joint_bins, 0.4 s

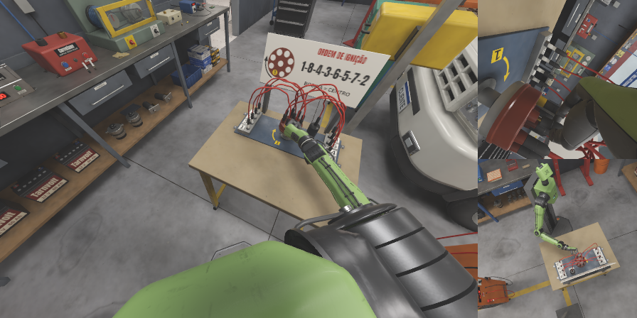R joints -3 41 88 -2 -46, 581 -459 159, 76 -64 -11, 64 77 -2, 1, tips 14 36 123, 16 60 125, 7 45 63, -10 43 56. Torso joints 777. Base. Head -18 56. Camera 117 -20 700, 53 -17 -83, -31 -95 0

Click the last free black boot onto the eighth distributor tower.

128 128 126 128 127 0 128 128 128 128 128 128 128 128 128 128 128 128 128 128 128 128 128 128
